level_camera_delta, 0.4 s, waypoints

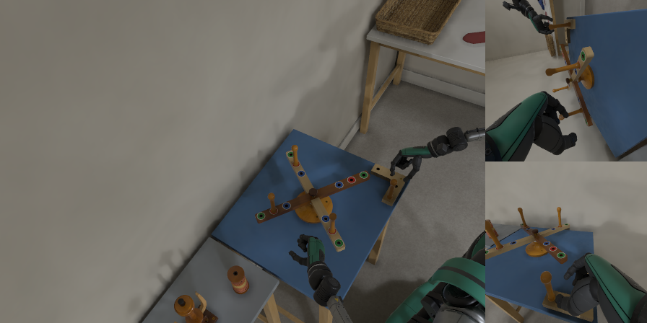R 377 1287 830, -41 79 -46, -78 -4 63, 19, tips 15 23 124, 15 70 125, 6 43 74, -10 40 66, -21 39 60. L -7 1221 549, -70 50 51, -58 1 -81, 19, tips 15 -23 124, 15 -71 126, 6 -43 74, -10 -40 66, -21 -39 59. Base. Camera 1401, -12 80 59, 99 15 0

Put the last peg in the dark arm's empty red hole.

R489536488495503499501t500500500i500499501m500500500r500501499l499501499 L500500500500499501500t500500500i500500500m500500500r500500499l500499499 B500500500
